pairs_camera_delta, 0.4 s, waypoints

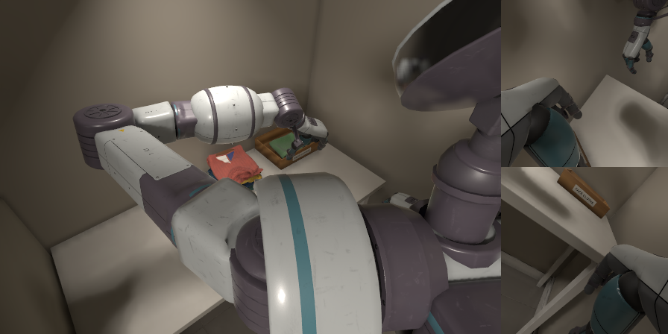R 548 194 1189, 4 58 81, -46 -71 53, 38, tips 21 17 154, 21 98 155, 9 54 93. L 186 -55 1044, -9 54 83, -92 28 -29, 69, tips 21 3 153, 21 -118 155, 8 -54 93. Base. Camera 1701, -2 -73 -68

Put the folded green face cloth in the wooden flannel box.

R: position x=+0 y=+2 z=+0 rotation rx=-0.1 ry=+0.0 rz=+0.0 grip=-1 thumb thumb_x=+0 thumb_y=+0 thumb_z=+0 index index_x=+0 index_y=+0 index_z=+0 middle middle_x=+0 middle_y=+0 middle_z=+0 | L: position x=+7 y=+22 z=-30 rotation rx=-0.4 ry=+1.1 rz=+0.8 grip=-1 thumb thumb_x=+0 thumb_y=-1 thumb_z=+0 index index_x=+0 index_y=+0 index_z=+0 middle middle_x=+0 middle_y=+0 middle_z=+0 | base forward=+0 left=+0 turn_left=+0.0
